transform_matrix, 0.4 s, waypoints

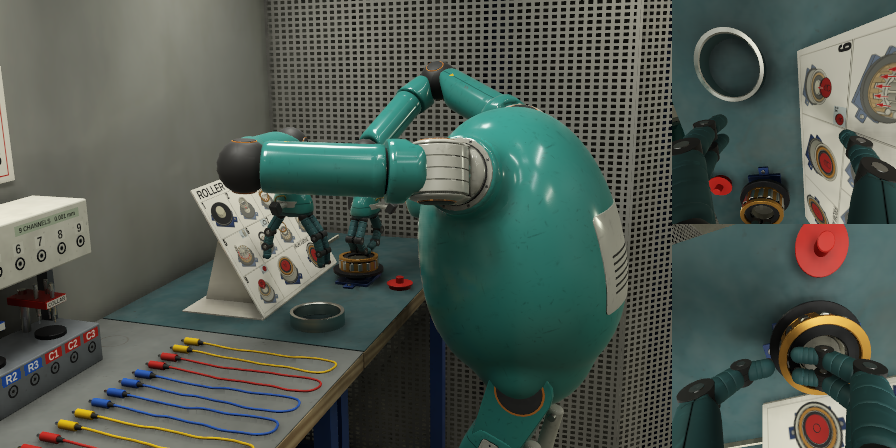R 377 -159 57, 0 0 -100, 7 100 0, 15, tips 0 -18 129, 12 15 131, -12 15 130. L 413 101 114, 0 0 -100, 100 0 0, 123, tips 0 71 146, 12 -69 147, -12 -70 146. Base. Camera -477 1485 577, 48 -84 -24, -87 -49 -3
right matrix: -0.998 0.066 -0.001 0.377 0.066 0.998 0.000 -0.159 0.001 0.000 -1.000 0.057; gripper: 0.015; thumb: 0.000 -0.018 0.129; index: 0.012 0.015 0.131; middle: -0.012 0.015 0.130
left matrix: -0.004 1.000 -0.002 0.413 1.000 0.004 0.002 0.101 0.002 -0.002 -1.000 0.114; gripper: 0.123; thumb: 0.000 0.071 0.146; index: 0.012 -0.069 0.147; middle: -0.012 -0.070 0.146
base: 0.000 0.000 0.000

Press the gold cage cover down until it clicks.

right matrix: -0.998 0.066 0.000 0.378 0.066 0.998 -0.001 -0.131 0.000 -0.001 -1.000 0.076; gripper: 0.060; thumb: 0.000 -0.038 0.137; index: 0.012 0.039 0.139; middle: -0.012 0.038 0.138
left gripper: 0.124; index: 0.012 -0.070 0.147; middle: -0.012 -0.070 0.147
